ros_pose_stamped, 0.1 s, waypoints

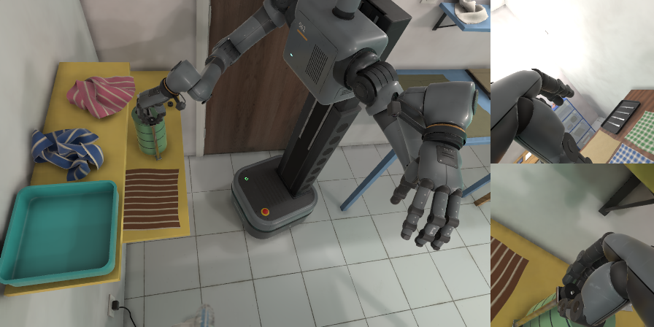R 642 -93 231, 5 -2 -100, 91 -41 5, 17, tips 16 28 123, 25 61 125, 6 61 125, -14 43 56. L 358 578 579, 36 35 -86, -61 -61 -50, 96, tips 17 13 122, 29 -106 123, 6 -107 125, -18 -107 121. Base. Camera 768 619 1026, -36 -45 -82, -88 45 14
right_pose: {position: {x: 0.6419, y: -0.0926, z: 0.2313}, orientation: {x: 0.840, y: 0.543, z: 0.015, w: 0.021}}
right_gripper: {position: 0.0169}
right_thumb: {thumb_x: 0.0163, thumb_y: 0.0277, thumb_z: 0.1230}
right_index: {index_x: 0.0248, index_y: 0.0612, index_z: 0.1246}
right_middle: {middle_x: 0.0056, middle_y: 0.0610, middle_z: 0.1247}
right_ring: {ring_x: -0.0136, ring_y: 0.0428, ring_z: 0.0562}
left_pose: {position: {x: 0.3578, y: 0.5784, z: 0.5794}, orientation: {x: -0.892, y: 0.370, z: -0.101, w: 0.240}}
left_gripper: {position: 0.0960}
left_thumb: {thumb_x: 0.0169, thumb_y: 0.0127, thumb_z: 0.1219}
left_index: {index_x: 0.0291, index_y: -0.1060, index_z: 0.1235}
left_middle: {middle_x: 0.0056, middle_y: -0.1070, middle_z: 0.1246}
left_ring: {ring_x: -0.0180, ring_y: -0.1070, ring_z: 0.1210}
base: {forward: 0.0000, left: 0.0000, turn_left: 0.000}

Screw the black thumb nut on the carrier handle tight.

right_pose: {position: {x: 0.6423, y: -0.0921, z: 0.2323}, orientation: {x: 0.914, y: 0.406, z: 0.007, w: 0.022}}
right_gripper: {position: 0.0020}
right_thumb: {thumb_x: 0.0186, thumb_y: 0.0445, thumb_z: 0.1181}
right_index: {index_x: 0.0238, index_y: 0.0515, index_z: 0.1215}
right_middle: {middle_x: 0.0056, middle_y: 0.0514, middle_z: 0.1205}
right_ring: {ring_x: -0.0134, ring_y: 0.0423, ring_z: 0.0563}
left_pose: {position: {x: 0.3574, y: 0.5787, z: 0.5795}, orientation: {x: -0.893, y: 0.366, z: -0.101, w: 0.239}}
base: {forward: -0.0004, left: 0.0000, turn_left: 0.000}
